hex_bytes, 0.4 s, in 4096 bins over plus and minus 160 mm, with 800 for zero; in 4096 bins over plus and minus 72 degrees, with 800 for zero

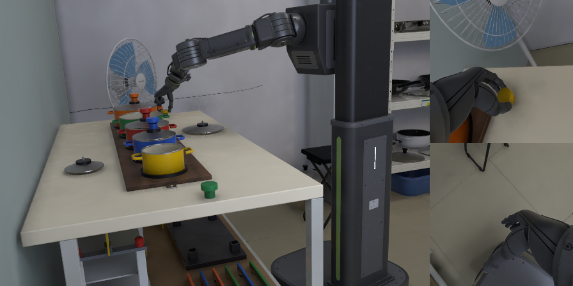R 532 736 1934, -76 64 -14, 53 73 43, 81, tips 13 -10 103, 18 89 104, 3 90 105, -11 90 102, -24 88 86. L -233 294 1862, 0 100 0, 91 0 -42, 28, tips 13 -20 104, 20 -60 105, 5 -60 105, -8 -34 49, -18 -33 45. Base. Camera 1177, -1 24 97, 100 6 0

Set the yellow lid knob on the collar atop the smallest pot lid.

80080080080080080000080080080080080080080080080080080080080080080063C7D45217FF7FF78CD747FE7F67FE80180180C8008008008017FB7F37FC7F47F5800800800
